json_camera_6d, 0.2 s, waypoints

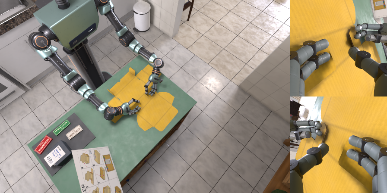R -54 62 1296, 76 -22 61, -4 93 37, 29, tips 0 -24 146, 12 23 147, -12 20 146. L 29 -28 1334, -32 94 11, -69 -15 -71, 29, tips 0 24 146, 12 -23 147, -12 -21 147. Base. Camera 1251, -1 -41 -91
{"right": {"position": [-0.054, 0.062, 1.296], "rotation": [0.650, 0.306, -0.696, -0.036, 0.927, 0.373], "gripper": 0.029, "thumb": [0.000, -0.024, 0.146], "index": [0.012, 0.023, 0.147], "middle": [-0.012, 0.020, 0.146]}, "left": {"position": [0.029, -0.028, 1.334], "rotation": [0.649, 0.305, -0.697, -0.690, -0.152, -0.708], "gripper": 0.029, "thumb": [0.000, 0.024, 0.146], "index": [0.012, -0.023, 0.147], "middle": [-0.012, -0.021, 0.147]}, "base": [0.000, 0.000, 0.000]}

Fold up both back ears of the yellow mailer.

{"right": {"position": [-0.054, 0.061, 1.292], "rotation": [0.650, 0.307, -0.695, -0.038, 0.927, 0.374], "gripper": 0.032, "thumb": [0.000, -0.024, 0.146], "index": [0.012, 0.023, 0.147], "middle": [-0.012, 0.027, 0.147]}, "left": {"position": [0.029, -0.030, 1.330], "rotation": [0.649, 0.306, -0.696, -0.689, -0.151, -0.709], "gripper": 0.031, "thumb": [0.000, 0.024, 0.146], "index": [0.012, -0.023, 0.147], "middle": [-0.012, -0.027, 0.148]}, "base": [0.000, 0.000, 0.000]}
